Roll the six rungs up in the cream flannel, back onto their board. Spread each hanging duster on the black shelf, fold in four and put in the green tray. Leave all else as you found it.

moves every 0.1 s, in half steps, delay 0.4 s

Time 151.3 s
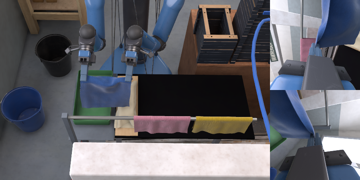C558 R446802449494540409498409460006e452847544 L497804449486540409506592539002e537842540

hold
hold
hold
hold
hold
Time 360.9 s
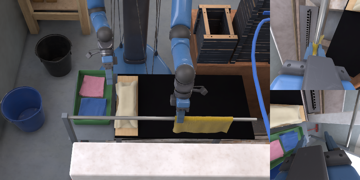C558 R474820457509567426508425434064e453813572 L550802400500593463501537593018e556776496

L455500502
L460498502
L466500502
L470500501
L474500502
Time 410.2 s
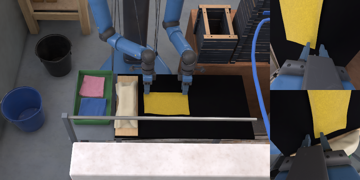C558 R522882485499595469499469405036e466842558 L576881484499595469502531595035e559843579

R500490503506502500503 L501490507503498500503
R503490500506506497500 L504488510
R509488497504510496500 L507486510500496500500
R511488495504516496500 L510486510499494501500
R513488493504522496503 L512486510499494501504
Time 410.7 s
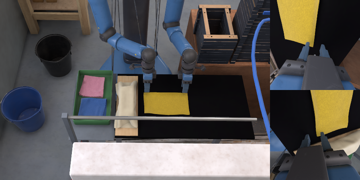C558 R522879488499596474498474404042e467842557 L576879487500596474502526596042e559844577

R517488489503526494500 L515486510500492500500
R519488488504528493500 L517486509499490499500
R520488486504532493500 L517488509499492499500
R520490486504534493500 L514488509500492500503
R523492486504534493500 L513490507500492500500
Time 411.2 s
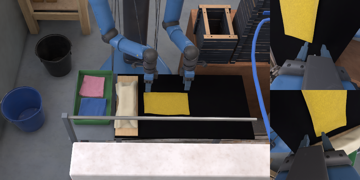C558 R525876486499598478483478404045e470841553 L578875489501596473497527596046e558843579

R520494486504534493504 L513492505500494500500
R520496486506532495500 L508496503
R520496486504532496505 L504496502499498499503
R520498486504532496500
R522500485506532495500 L499500501500500500500
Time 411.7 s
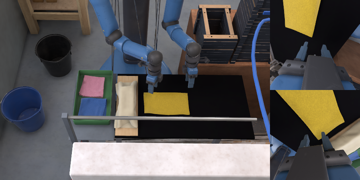C558 R531874482499598482453484413045e476838547 L582872492503596473489527596049e558843579

R522502482506536495500
R523504481506538495500 L500500500500500500503
R525502482506536495500
R525502482507536496503
R522504482506536497500
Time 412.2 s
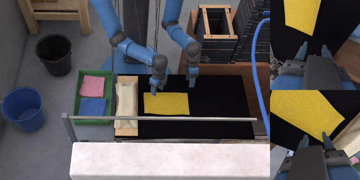C558 R536873479499599487430490429050e482835541 L583872492504596472488528595052e557843579

R520504484506534497504 L500498500500500500503
R519504488506530497500
R514502489503528497500
R513506490501526499500 L500500500
R513508490503522500500 L500500500500500500503
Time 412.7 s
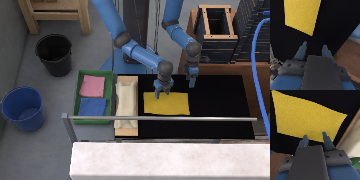C558 R543874473499600494408497461054e488829534 L583872492504596472488528595058e557843579

R510510493504522499500
R509510492501522499500
R507512493501518499500
R506512495503516500500 L500500500500500500503
R506508495503512500500
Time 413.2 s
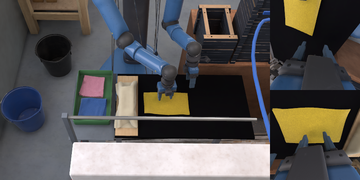C558 R547876470499600498401499485054e492825529 L583872492504596472488528595061e557843579

R503506497500508500500
hold
R500500500
L499498501
hold
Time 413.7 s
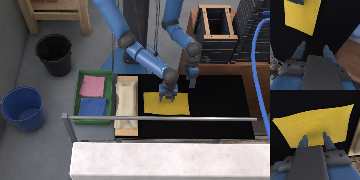C558 R549879469499600500400499500054e494822527 L583872492504596472488528595064e557843579

hold
L500500500
R500502500
R500504500
R500508500
R500514500
R500516500
R500516500
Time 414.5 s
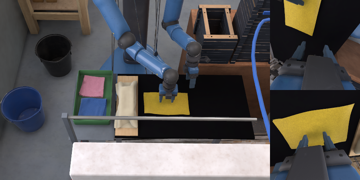C558 R549880469499600500400499501054e494822527 L583872492504596472488528595064e557843579

R500514500
R499510499
R499508499
R500508500
hold
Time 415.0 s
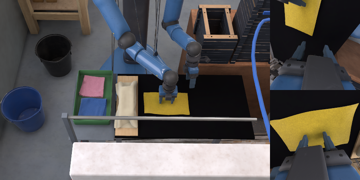C558 R549884468499600500400499501054e494822527 L583872492504596472488528595064e557843579

hold
R500508500500500500497
hold
hold
hold
hold
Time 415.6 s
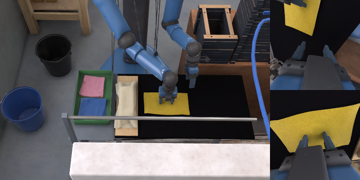C558 R549885468500600499400500501053e494822526 L583872492504596472488528595064e557843579

hold
R499508501501500501497
hold
hold
hold
R497508503500500500497
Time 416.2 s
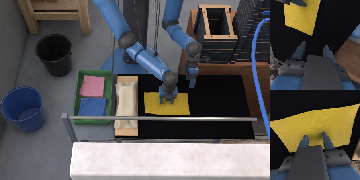C558 R549885468500600499400500501048e494822526 L583872492504596472488528595064e557843579

hold
hold
hold
R499508501501500501497
hold
hold
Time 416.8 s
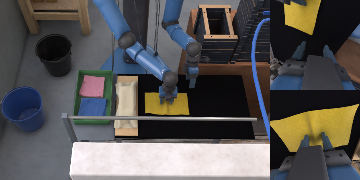C558 R549885468500600499400500501045e494822526 L583872492504596472488528595064e557843579

hold
R496508501500500500497
hold
hold
hold
R499508501501500501497
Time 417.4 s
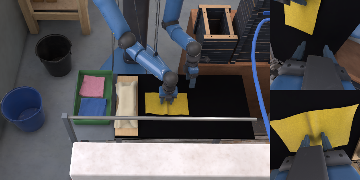C558 R549885468500600500400500501042e494822526 L583872492504596472488528595064e557843579

hold
hold
hold
R497508503500500500497
hold
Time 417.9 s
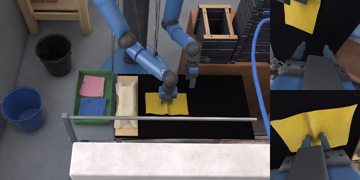C558 R549885468500600500400500501036e494822526 L583872492504596472488528595064e557843579

hold
hold
R499508501501500501497
hold
hold
hold
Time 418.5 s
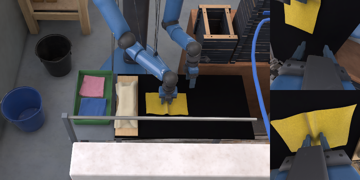C558 R549885468500600499400500501034e494822526 L583872492504596472488528595064e557843579

R497508503500500500497
hold
hold
hold
R499508501501500501497
hold
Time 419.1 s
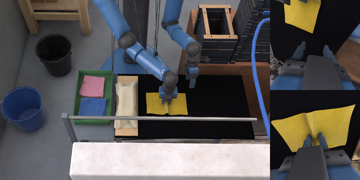C558 R549885468500600499400500501028e494822526 L583872492504596472488528595064e557843579

hold
hold
R497508503500500500497
hold
hold
hold
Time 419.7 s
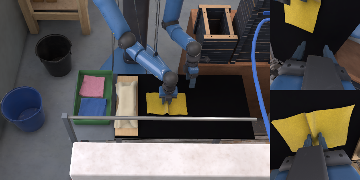C558 R549885468500600500400500501025e494822526 L583872492504596472488528595064e557843579

R499508501501500501497
hold
hold
hold
R497508503500500500496
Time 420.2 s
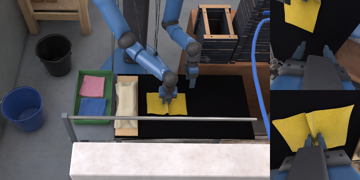C558 R549885468500600499400500501020e494822526 L583872492504596472488528595064e557843579

hold
hold
hold
R499508501501500501497
hold
hold
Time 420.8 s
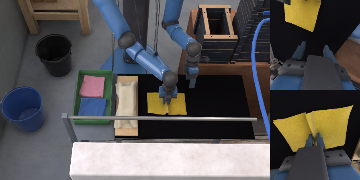C558 R549885468500600499400500501016e494822526 L583872492504596472488528595064e557843579

hold
R499508501500500500496
hold
hold
hold
R499508501501500501497
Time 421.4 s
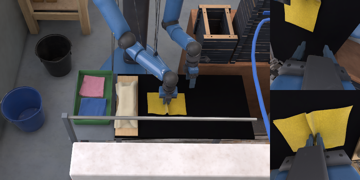C558 R549885468500600499400500501014e494822526 L583872492504596472488528595064e557843579

R499508501501500501506
hold
hold
R497508503500500500497
hold
hold
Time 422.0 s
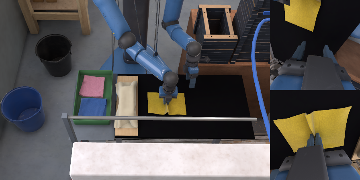C558 R549885468499600500400499501007e495821526 L583872492504596472488528595064e557843579

hold
hold
hold
hold
hold
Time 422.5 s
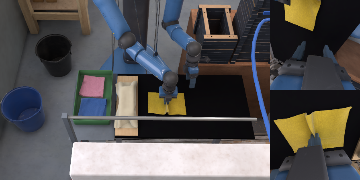C558 R549885468500600499400500501003e494822526 L583872492504596472488528595064e557843579

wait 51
R497506503
hold
hold
hold
hold
R497502500
R497496500
R499484501500500500500
R500474500499500499500
R500466500
R500462500499500499500
R501460499499500496500
R501460499
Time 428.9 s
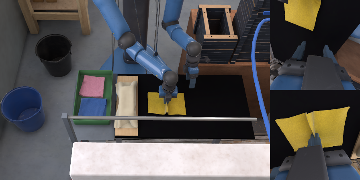C558 R549882468500600499400500501003e494822526 L583872492504596472488528595064e557843579

R500460497
R501462499500500497500
R504464499
R506466497500500497500
R510464496499500496500
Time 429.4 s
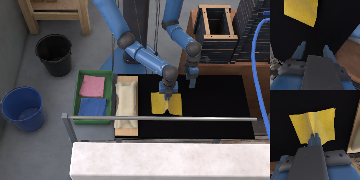C558 R549872468502600498400502501003e493823527 L583872492504596472488528595064e557843579

R510464496499500496500
R514466498502500496500
R516472496502500496500
R516480496500500497500
R517486498500500497500
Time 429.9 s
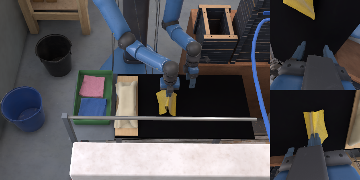C558 R551862467505600498400505501003e494821526 L583872492504596472488528595064e557843579

R520492498500500497500
R521494496500500497500
R517494498
R513498499499500499500
R504502499
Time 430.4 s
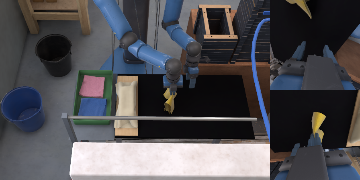C558 R555856466508600498400508501003e497818523 L583872492504596472488528595064e557843579

R497506500
R492510500
R487514501
R484516501
R483514500
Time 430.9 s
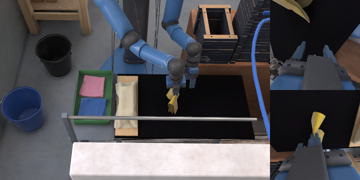C558 R558856465510600498400510501003e499816522 L583872492504596472488528595064e557843579

R480510499
R476508501
R473508501500500497500
R473506501
R472506502
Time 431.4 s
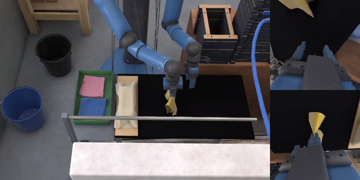C558 R555859465510600498400510501003e496819524 L583872492504596472488528595064e557843579

R472508499501500499500
R470512501500500497500
R472512499
R472516499500500497500
R473516501500500494500
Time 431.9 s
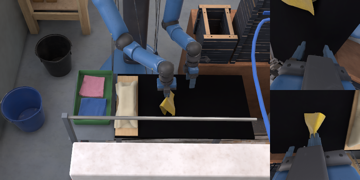C558 R547861466511599498401511501003e491823526 L583872492504596472488528595064e557843579

R473520501500500494500
R473520501500500494500
R476522501500500494500
R477524499499500493500
R479524501500500492500
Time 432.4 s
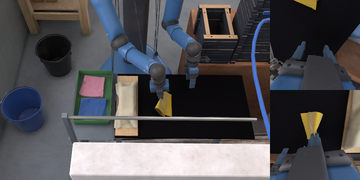C558 R539866466515599498401515501003e485828528 L583872492504596472488528595064e557843579

R479526501500500492500
R482526501500500492500
R484526501499500493500
R486524500499502493500
R487524501500500494500
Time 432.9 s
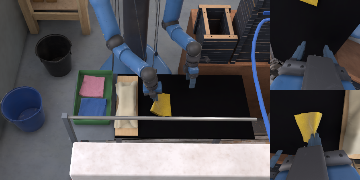C558 R533872466522598498402522501003e478832532 L583872492504596472488528595064e557843579

R487522501500500494500
R489522500500500494500
R492518500
R496510501500500497500
R499504501
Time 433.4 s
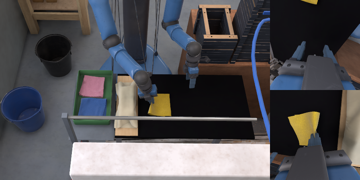C558 R529879466528596498404528501003e473835535 L583872492504596472488528595064e557843579

hold
R500502500
hold
L500498500
R500492500e500492500 L500492500e500492500
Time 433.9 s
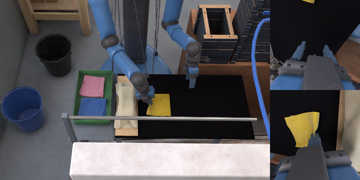C558 R527882466531595498405531501003e471836537 L583872492504596472488528595064e557843579

R500480500e500480500 L500478500e500480500
R500464500e500466500 L500464500e500466500
R500452500e500458500 L500454500e500460497
R500448500e501458499 L500448500e502458496
R500454500e500460500 L499454501e500460497
R500460500e500460500 L500460500e500460500
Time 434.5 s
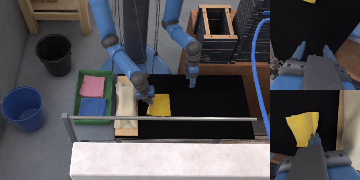C558 R527881466530595498405530501003e471834537 L583869492504596472488528595064e557841579

R500458500e500460500 L500460500e500460500
R500460500e500460500 L500460500e500460500
R500460500e500460500 L500460500e500460500
R500460500e500460500 L500462500e499460501
R500460500e500460500 L500460500e500460500
